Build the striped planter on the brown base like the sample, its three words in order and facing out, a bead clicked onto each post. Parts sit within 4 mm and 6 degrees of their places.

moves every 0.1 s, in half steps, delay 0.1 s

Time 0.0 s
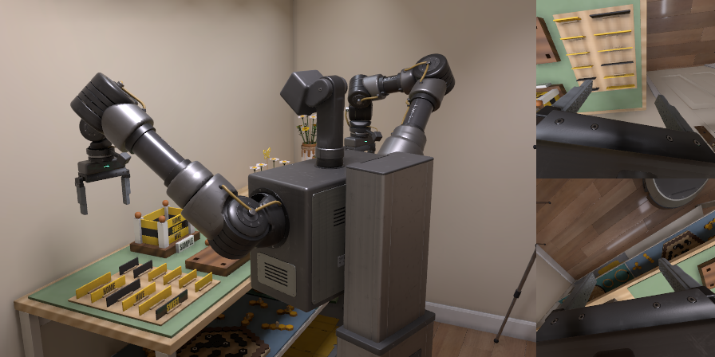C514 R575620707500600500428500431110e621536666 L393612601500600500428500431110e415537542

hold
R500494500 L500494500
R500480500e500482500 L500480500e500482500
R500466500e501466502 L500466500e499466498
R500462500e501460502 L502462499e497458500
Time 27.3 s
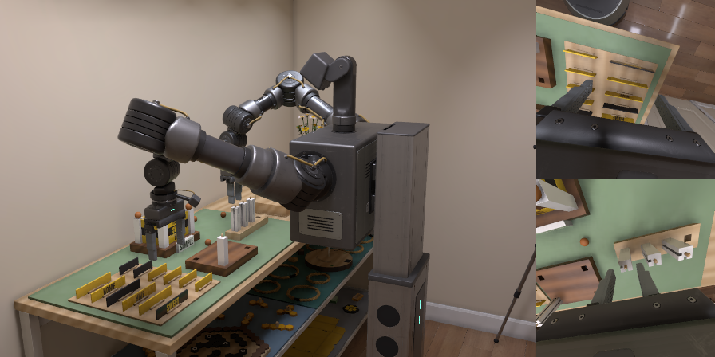C514 R469647728500600500546500589038e520551753 L433641596500600500455500411110e438548539

R500520500
R500542500
R500556500
R500556500e484528500
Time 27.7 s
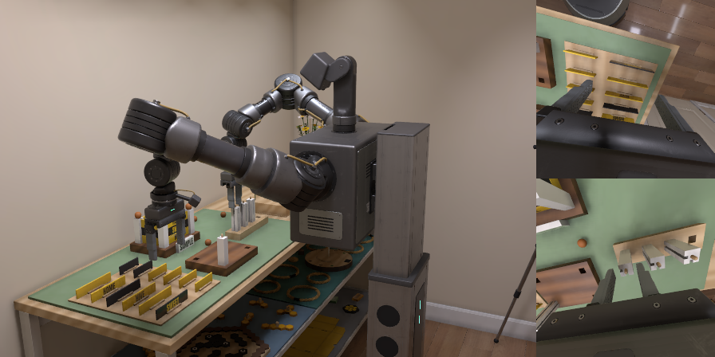C514 R469653727500600500545500589038e518554754 L433641596500600500455500411110e438548539

R500542500e487524500
R500524500e493516501
R502512499
hold
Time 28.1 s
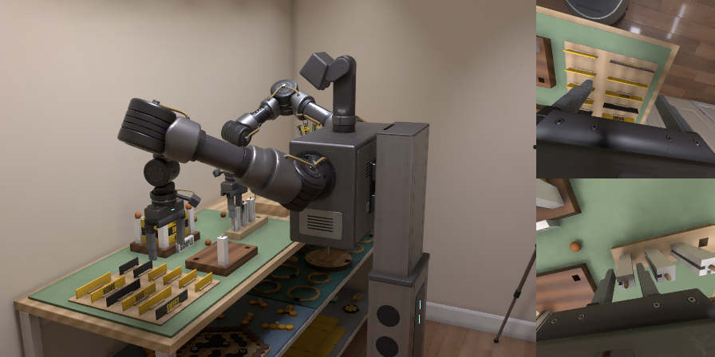C514 R469661728500600500545500589038e516560754 L433641596500600500455500411110e438548539

hold
R500500500500500500462
hold
hold
hold
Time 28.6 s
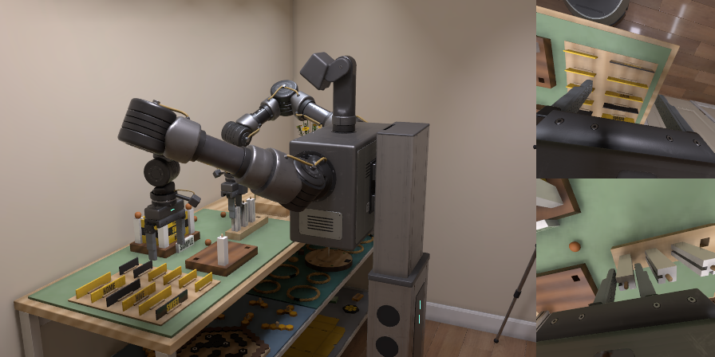C514 R469661727500600500545500589024e516560754 L433641596500600500455500411110e438548539

hold
hold
R500476500
R500456500
R496452493500494500500
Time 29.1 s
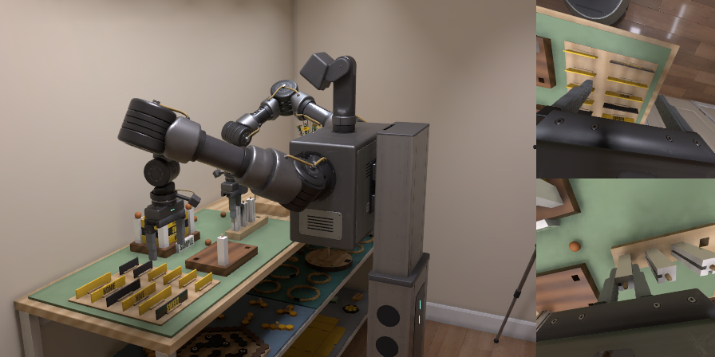C514 R469658728500600500545500589024e517557754 L433641596500600500455500411110e438548539

R494464481500486500500
R484480463500474500500
R476494444500462500500
R466500421500448500500
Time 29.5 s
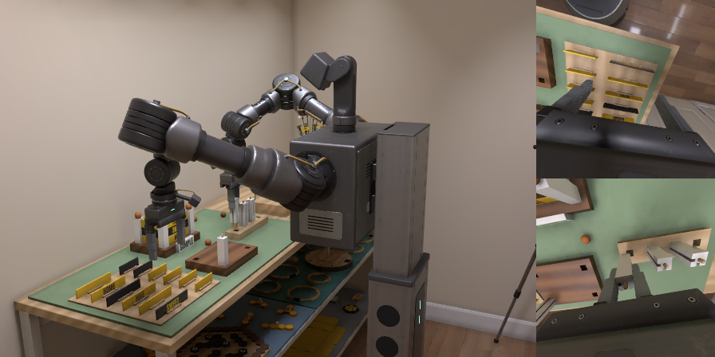C514 R467651722500600500533500594024e514554749 L433641596500600500455500411110e438548539

R459498403500434500500e443486425
R453498387500422500500
R449498377500416500500
R447500374498414501500
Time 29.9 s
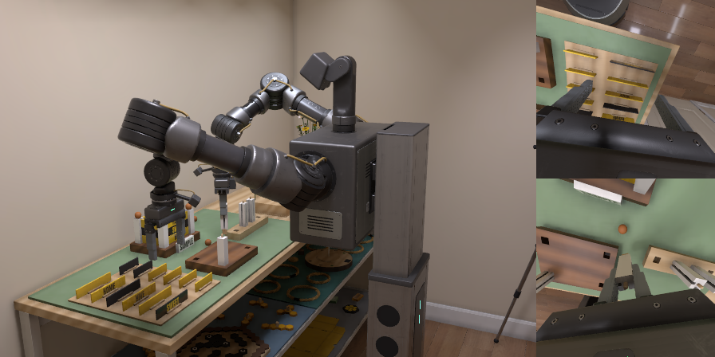C514 R458651701500600500484500599024e501552731 L433641596500600500455500411110e438548539

R447500377498414501500
R449500383498418501500
R457500395501428502500e468498390
R464500412501438502500e477502406
